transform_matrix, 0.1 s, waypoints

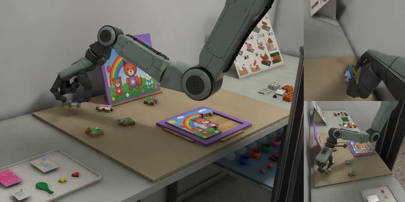R 642 -168 51, 1 0 -100, 100 7 1, 20, tips 22 28 130, 23 82 131, 8 53 80, -13 49 72. Base. Camera 238 1184 585, 9 -93 -35, -99 -12 6
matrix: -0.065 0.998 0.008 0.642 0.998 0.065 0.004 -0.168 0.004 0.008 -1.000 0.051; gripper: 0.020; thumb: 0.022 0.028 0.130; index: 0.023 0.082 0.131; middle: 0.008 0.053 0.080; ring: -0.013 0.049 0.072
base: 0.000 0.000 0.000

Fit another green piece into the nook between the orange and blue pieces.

matrix: 0.056 0.998 0.009 0.538 0.998 -0.056 0.012 -0.175 0.012 0.008 -1.000 0.061; gripper: 0.006; thumb: 0.023 0.040 0.126; index: 0.025 0.071 0.126; middle: 0.008 0.054 0.076; ring: -0.013 0.050 0.068
base: 0.000 0.000 -0.001
